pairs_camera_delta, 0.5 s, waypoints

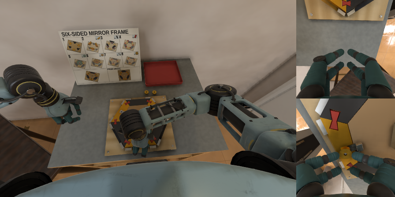R -15 198 523, 15 55 82, 22 -83 52, 23, tips 18 -19 108, 19 20 108, -19 17 107, -19 -16 107. L -313 73 481, 0 53 85, 10 85 -52, 7, tips 19 12 131, 19 -11 131, -19 -12 131, -19 11 131. Base. Head -5 58. Camera 587, 0 -53 -85

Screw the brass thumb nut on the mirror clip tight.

R: position x=-4 y=-17 z=+6 rotation rx=+0.0 ry=-26.5 rz=-42.5 grip=+2 thumb thumb_x=+0 thumb_y=-2 thumb_z=+1 index index_x=+0 index_y=+1 index_z=+1 middle middle_x=+0 middle_y=+4 middle_z=+2 ring ring_x=+0 ring_y=-4 ring_z=+2 | L: position x=+0 y=+0 z=+0 grip=+1 index index_x=+0 index_y=+0 index_z=+0 middle middle_x=+0 middle_y=+0 middle_z=+0 ring ring_x=+0 ring_y=+0 ring_z=+0 | base forward=+0 left=+0 turn_left=+0.0
